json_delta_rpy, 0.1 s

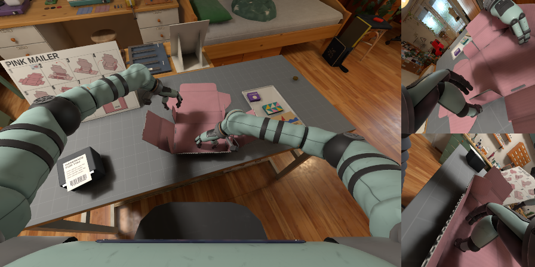R 412 -25 14, 1 1 -100, 14 99 1, 44, tips 13 12 104, 17 70 105, 4 67 105. L 585 124 77, 0 0 -100, -34 94 0, 34, tips 13 -12 104, 18 -58 105, 3 -58 105. Base. Head 0 55. Camera 81 1 626, 55 0 -84, 0 -100 0

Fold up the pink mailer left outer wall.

{"right": {"grip": 0.58}, "left": {"position": {"x": 0.0, "y": 0.2, "z": -6.7}, "grip": 0.13, "thumb": {"thumb_x": 1.0, "thumb_y": -10.7, "thumb_z": -3.6}, "index": {"index_x": -0.5, "index_y": 9.1, "index_z": -3.0}, "middle": {"middle_x": 0.0, "middle_y": 4.6, "middle_z": -1.5}}}
